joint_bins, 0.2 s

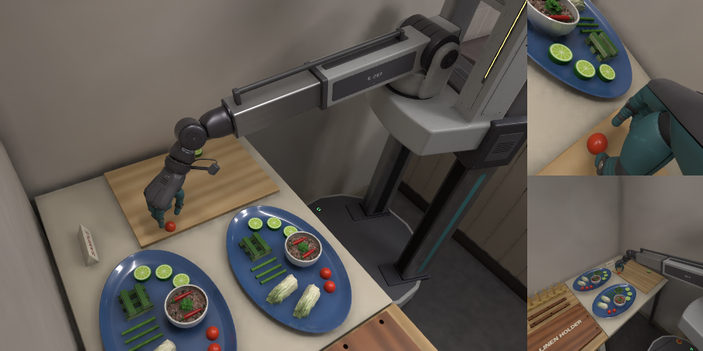R joints -11 78 216 21 -49 -38, 790 205 57, -3 -2 -100, 78 63 -4, 20, tips 15 21 122, 15 75 123, 7 36 87, -9 32 78, -19 32 70. Torso joints 702. Base. Camera 804 893 879, -25 -67 -70, -96 26 9

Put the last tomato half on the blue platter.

128 125 130 129 131 126 54 128 128 128 128 128 128 128 128 128 128 128 128 128 128 128 128 128 128 128
